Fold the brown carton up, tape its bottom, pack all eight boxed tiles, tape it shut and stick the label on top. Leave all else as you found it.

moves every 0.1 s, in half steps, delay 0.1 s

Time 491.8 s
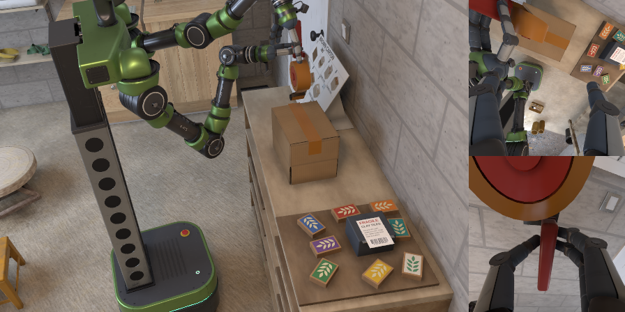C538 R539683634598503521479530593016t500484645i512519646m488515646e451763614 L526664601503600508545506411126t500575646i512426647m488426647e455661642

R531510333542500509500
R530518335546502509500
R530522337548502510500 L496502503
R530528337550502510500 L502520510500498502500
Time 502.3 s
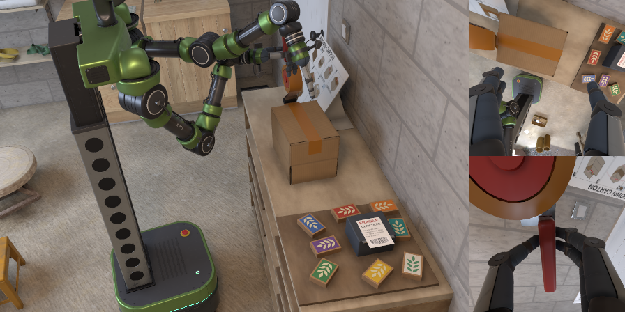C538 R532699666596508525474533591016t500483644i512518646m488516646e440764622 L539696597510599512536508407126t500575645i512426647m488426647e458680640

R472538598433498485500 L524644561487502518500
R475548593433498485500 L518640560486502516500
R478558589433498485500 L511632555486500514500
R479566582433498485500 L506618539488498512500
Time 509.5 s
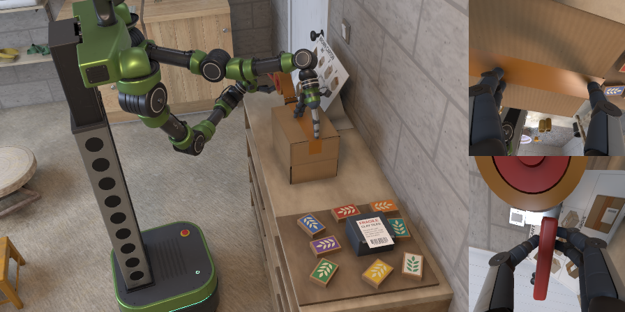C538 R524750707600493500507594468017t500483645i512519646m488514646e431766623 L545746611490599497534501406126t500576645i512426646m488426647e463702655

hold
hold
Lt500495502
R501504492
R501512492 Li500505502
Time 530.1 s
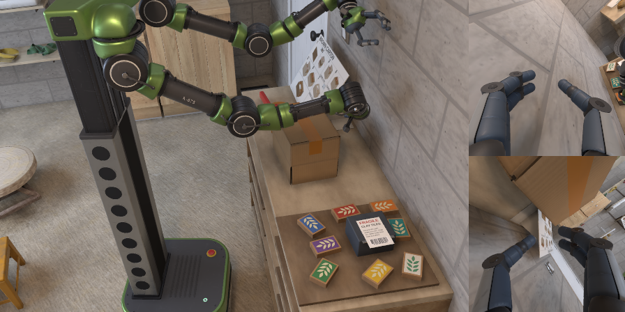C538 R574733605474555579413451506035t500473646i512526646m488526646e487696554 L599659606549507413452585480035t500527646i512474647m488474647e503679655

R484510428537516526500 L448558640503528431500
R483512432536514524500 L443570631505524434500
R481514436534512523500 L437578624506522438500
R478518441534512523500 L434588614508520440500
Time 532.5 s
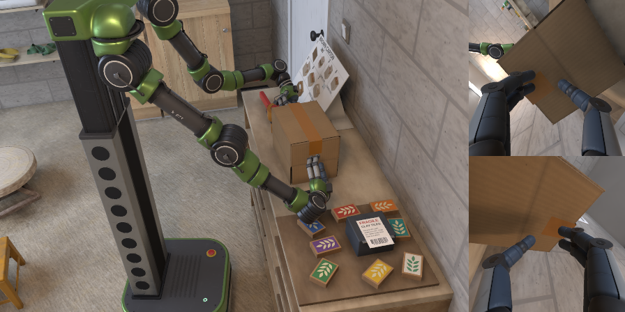C538 R551766579509471595451415478035t500473646i512526646m488526646e477707533 L534765664496513401569572507035t500527646i512474647m488474647e452726675

hold
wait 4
L499496496
hold
hold
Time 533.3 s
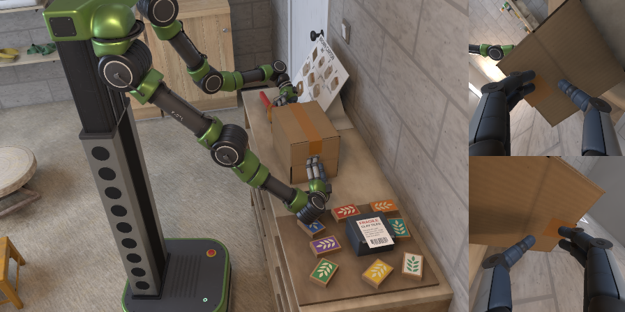C538 R551767579509471595452415478035t500473646i512526646m488526646e477707533 L534766664496513401569572507035t500527646i512474647m488474647e451727675

hold
hold
R496498515508510501500e474526512 L504498485
R494500527515518504500e439556526 L508498472
R490502536517518503500e428564532 L509498466
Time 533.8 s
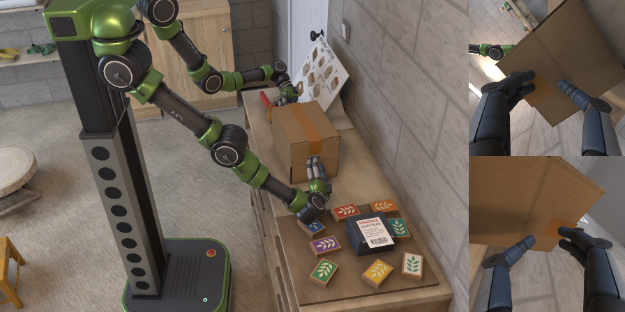C538 R552767579510470595451415478035t500473646i512526646m488526646e476708533 L534766663496513401569572507035t500527646i512474647m488474647e451727675

R487496533513514504500e437554527 L505496471
R489488522508508509500e438546520 L501492480497494505500
R489480510501504516500 L496484488492486511500
R485470509497502521500 L492478489485480519500
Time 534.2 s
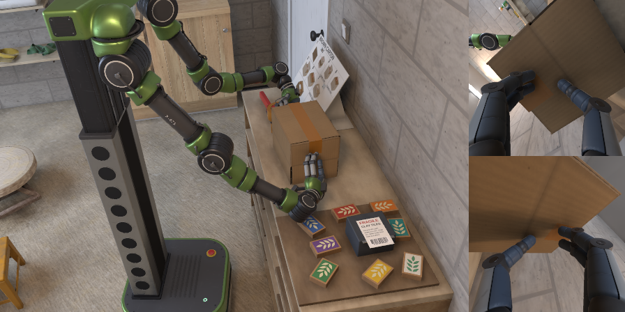C538 R551767584519463591452416476035t500474645i512526646m488526646e464718538 L536765659497513401569572507035t500526645i512474647m488474647e451727673

R481462507496500527500 L488470490482474525500t500502500
R479456508495500531500 L486466488479470530500
R479456508496500535500t500498501 L484466488475468532500
R481462507496502539500 L484474490473466535500t500502501
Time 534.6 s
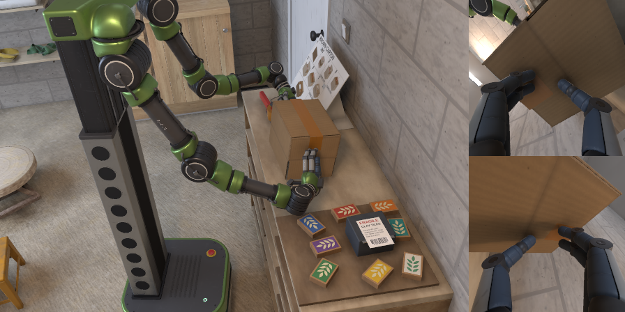C538 R549762584526469592464409480035t500473645i512526646m488526646e450726539 L535761659510504401558581509035t500527645i512474647m488474646e445730671

R481470507495504543500 L484480490470468539500m500500501
R479478508496506547500 L485486492468466542500
R477480508496508549500 L484488490467466544500
R477486508496510549500 L482492491471466545500i500499502
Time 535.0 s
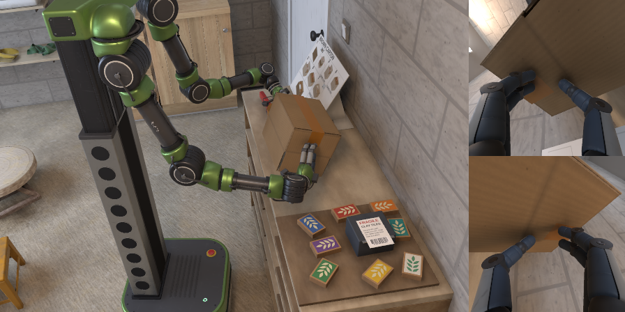C538 R547757584535481592486402485035t500473645i512526646m488526646e441730541 L533757659529492405538593503036t500527645i512475645m488474647e437732667

R475490508496512551500 L482496491473468547500
R477496510494514552500 L484502488478470548500
R477500510495514554500 L484506488482470550500
R477506510493514554500 L484510488484472551500
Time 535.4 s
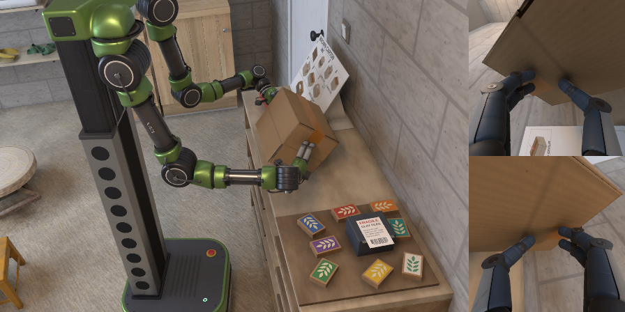C538 R543756583546496589514402489035t500473645i512526646m488526646e434732542 L531756659549488414512599493035t500527645i512474646m488474647e429734662

R479510509492514552500 L484514488486474551500
R479516509492514552500t500498501 L484520488490474550500
R481522509492514550500 L486524488494476550500i500500501
R481524509492514548500 L486528488496478549500
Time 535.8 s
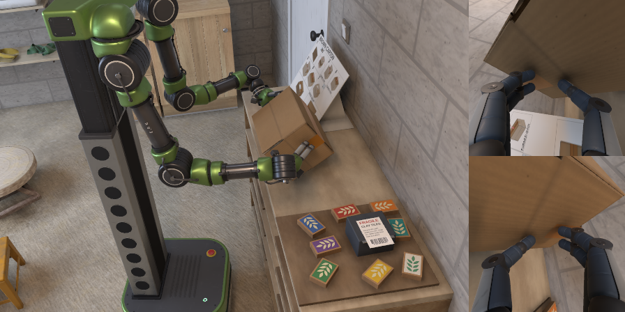C538 R540758583553517583542410492035t500473645i512526646m488526646e432733543 L529758659565498424484598484035t500526645i512473647m488474647e422735658

R484526511491512546500 L488528488496478547500t500503501
R486532510493510544500 L488536490499480545500
R486540510493508542500t500498501 L488540490501482542500t500504501
R487542510494506537500 L490544489502484538500i500501500
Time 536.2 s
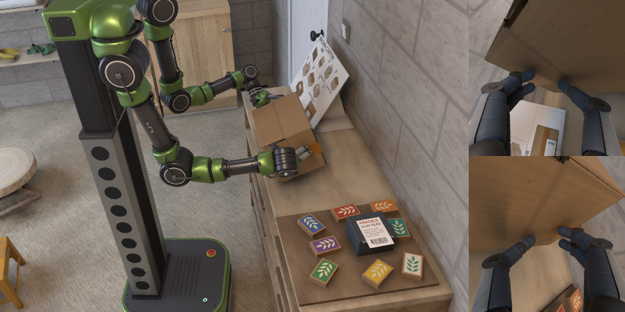C538 R537763583552536577564423493035t500473645i512526646m488526646e433732543 L527763659573516434461589478035t500526645i512473647m488474647e419735656

R489542510496504535500t500498501 L490542489502486536500t500505501
R489538510497504531500t500498501 L492538489501488530500i500502500
R491532508498504525500t500498501 L492532489500492526500
R495520505499502516500t500497502 L495522493501496516500t500506502
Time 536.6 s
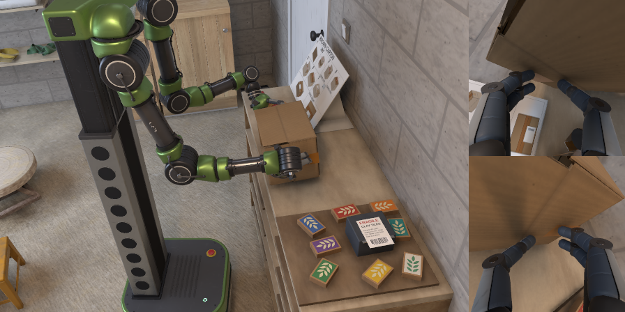C538 R536770583546550574578438493035t500474645i512526646m488526646e437731544 L525771659574532441445580475035t500525645i512473647m488474647e418735655

R498510500 L494514499
R502504488 L494506515t500509502
R504502475504500499500t500495501 L494502527i500500499
R506502475510492488500t500498500 L499492533499510492500t500503500
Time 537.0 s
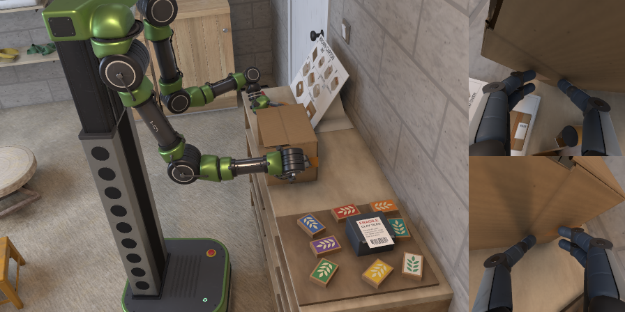C538 R535773583543554573582443493035t500473647i512526646m488526646e439731544 L525773660572538442440576474037t500528646i512475647m488474647e419735656

R507504483518482475500t500501499 L505484530499522480500t500497499
R508508489527470455500 L513478528501538467500t500496499i500499500
R509508490534460436500t500502499 L519476531503554457500t500496499
R508510487533454416500 L523478531510572450500
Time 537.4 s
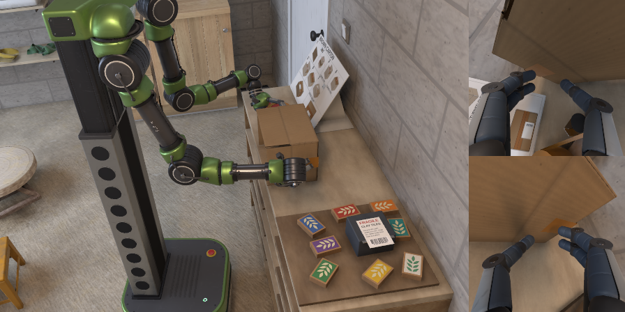C538 R537773580542541581575434495036t500472646i512526646m488526646e441730542 L525771665569531434445581480038t500529646i512474646m488474647e424735659

R505510483526450398500 L527484528515584445500
R498512486514448388500 L528492520520594446500
R494510491505450384500 L526500512520598448500
R491508497499450383500 L520506501519602452500
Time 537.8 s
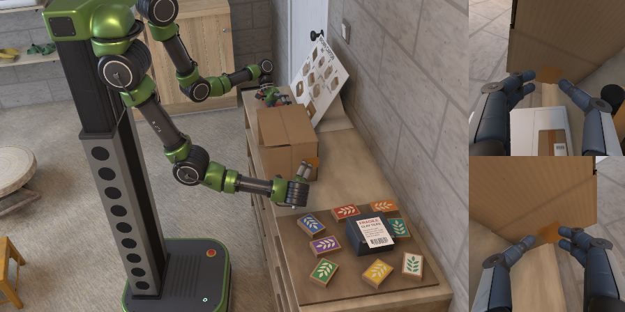C538 R538774578529506596531405497035t500473646i512526646m488526646e446728538 L530769669540519410469595506036t500527645i512474646m488474647e441731670

R492502503497452383500 L515508493515604453500
R495500505498458389500 L506510487506604452500
R499496504500464399500 L497512482496600452500
R502496502501474417500 L487514482486586452500
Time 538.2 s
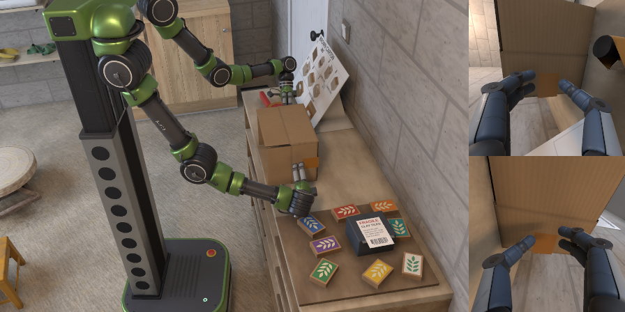C538 R536775579500496600465406496035t500473646i512526646m488526646e452725537 L532770668488522403507597521036t500527645i512474646m488474647e463720679

R502496500500482437500 L479514481476570453500
R500496500500490464500 L475514484473548460500
L478512487474530468500
R498496500501500494500 L485508492483516481500
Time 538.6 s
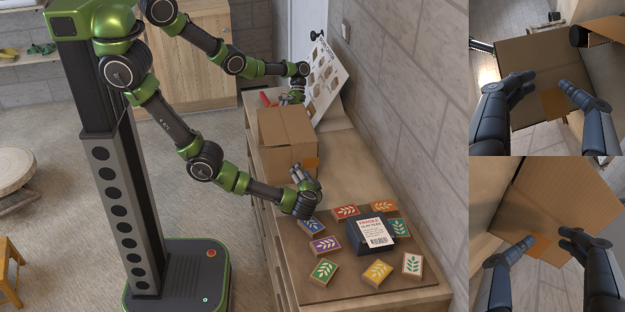C538 R537775579486498599432428489035t500473646i512526646m488526646e457723536 L529773666452519414538593500036t500527645i512474646m488474647e476709681

hold
hold
R498498498500500500500 L496498499
hold
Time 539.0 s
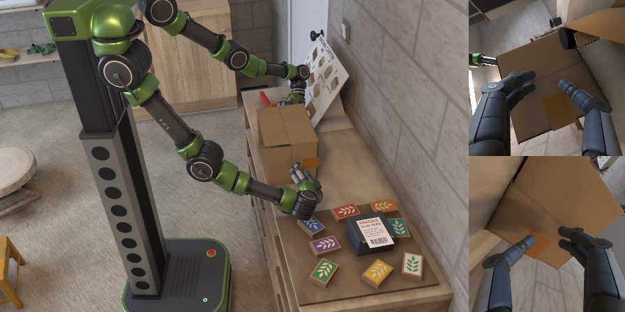C538 R537774579486498599430429489035t500473646i512526646m488526646e457723536 L527774665448517416545589490036t500527645i512474646m488474647e479706683

hold
hold
hold
R498498498 L493496497
hold
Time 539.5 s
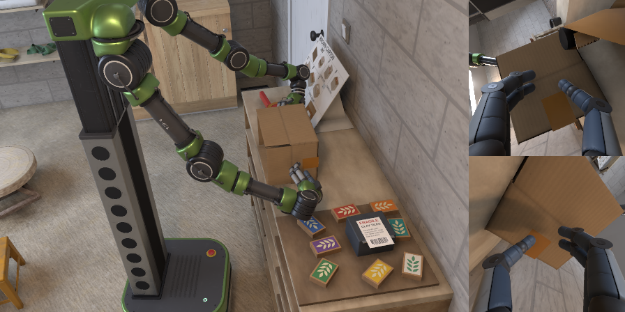C538 R537774579486499599430429489035t500473646i512526646m488526646e457723536 L527774665448517416545589490036t500527645i512474646m488474647e479706683

hold
hold
hold
R500496514500502500500 L510498488496490499500
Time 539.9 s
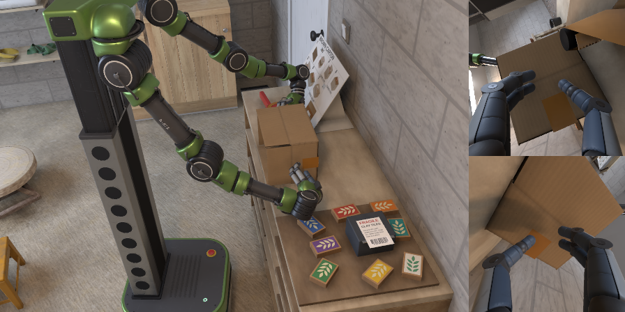C538 R537774579486499599430429489035t500473646i512526646m488526646e457723536 L527774665448517416545589490036t500527645i512474646m488474647e478708682

R503496530500504500500 L523498478493482497500
R505498540500506500500 L525498469494482499500
R502498536 L519496470494486501500
R498492523501504508500 L509492478495488507500
